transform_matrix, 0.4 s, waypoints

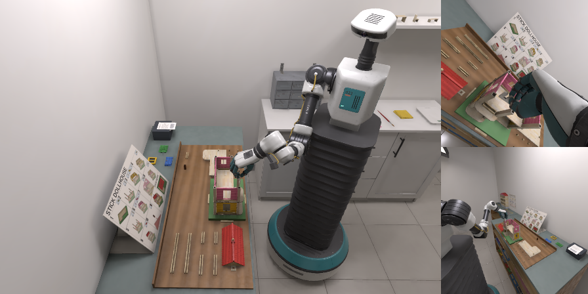R 537 -308 255, -5 -16 -99, 61 -79 10, 0, tips 16 44 121, 22 59 123, 5 58 122, -12 67 122, -28 69 109. Base. Camera 1325 56 1119, -67 -39 -63, -51 86 0
matrix: 0.794 0.606 -0.052 0.537 0.592 -0.789 -0.163 -0.308 -0.140 0.099 -0.985 0.255; gripper: 0.000; thumb: 0.016 0.044 0.121; index: 0.022 0.059 0.123; middle: 0.005 0.058 0.122; ring: -0.012 0.067 0.122; little: -0.028 0.069 0.109
base: 0.000 0.000 0.000

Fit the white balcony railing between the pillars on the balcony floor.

matrix: 0.821 0.567 -0.063 0.537 0.556 -0.820 -0.136 -0.308 -0.129 0.077 -0.989 0.247; thumb: 0.016 0.051 0.118; index: 0.021 0.055 0.121; middle: 0.005 0.055 0.120
